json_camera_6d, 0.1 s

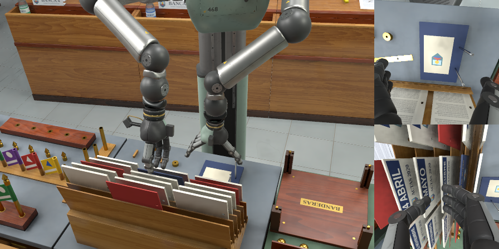R -97 117 1224, -4 93 37, 32 -34 89, 22, tips 0 -20 145, 23 18 146, 0 19 146, -23 19 146. L 94 115 1500, 2 77 64, 94 20 -26, 126, tips 0 92 134, 23 -91 136, 0 -91 136, -23 -91 136. Base. Camera 1165, -6 -78 -62
{"right": {"position": [-0.097, 0.117, 1.224], "rotation": [-0.947, -0.153, 0.281, 0.317, -0.336, 0.887], "gripper": 0.022, "thumb": [0.000, -0.020, 0.145], "index": [0.023, 0.018, 0.146], "middle": [0.000, 0.019, 0.146], "ring": [-0.023, 0.019, 0.146]}, "left": {"position": [0.094, 0.115, 1.500], "rotation": [0.331, -0.609, 0.720, 0.943, 0.199, -0.265], "gripper": 0.126, "thumb": [0.000, 0.092, 0.134], "index": [0.023, -0.091, 0.136], "middle": [0.000, -0.091, 0.136], "ring": [-0.023, -0.091, 0.136]}, "base": [0.000, 0.000, 0.000]}

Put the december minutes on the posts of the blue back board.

{"right": {"position": [-0.095, 0.131, 1.240], "rotation": [-0.947, -0.151, 0.282, 0.318, -0.329, 0.889], "gripper": 0.022, "thumb": [0.000, -0.021, 0.145], "index": [0.023, 0.019, 0.147], "middle": [0.000, 0.019, 0.147], "ring": [-0.023, 0.019, 0.147]}, "left": {"position": [0.094, 0.114, 1.501], "rotation": [0.324, -0.612, 0.721, 0.946, 0.194, -0.260], "gripper": 0.126, "thumb": [0.000, 0.092, 0.134], "index": [0.023, -0.090, 0.136], "middle": [0.000, -0.090, 0.136], "ring": [-0.023, -0.090, 0.136]}, "base": [0.000, 0.000, 0.000]}
